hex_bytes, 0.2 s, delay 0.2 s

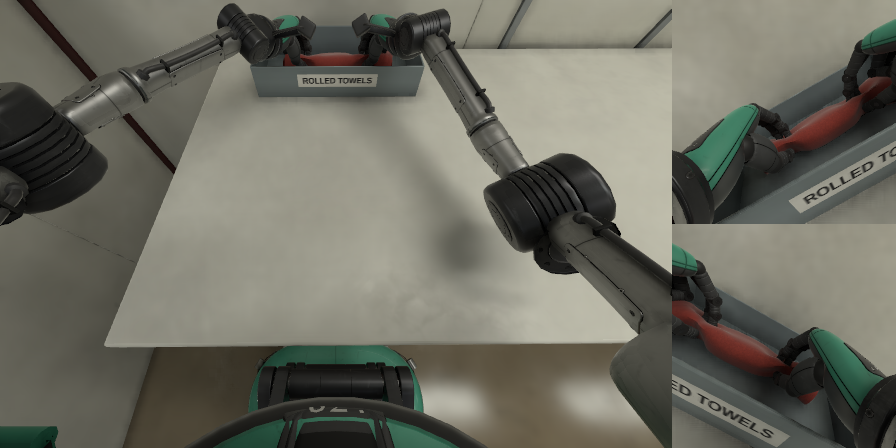R 72 318 636, -26 88 39, -7 -42 90, 12, tips 17 34 124, 24 61 126, 7 62 124, -11 43 56, -22 42 51. L -77 318 631, 27 88 39, -8 43 -90, 14, tips 15 -34 124, 23 -62 124, 6 -63 125, -10 -43 56, -22 -42 51. Base. Head 0 46. Camera 1156, 0 88 48, 100 0 0

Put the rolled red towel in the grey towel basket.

8097E880382280D80FFFF8008008008008008008008008008008008008008008008018127FB7D97F77FBFE7800800800800800800800800800800800800800800800800800800800800
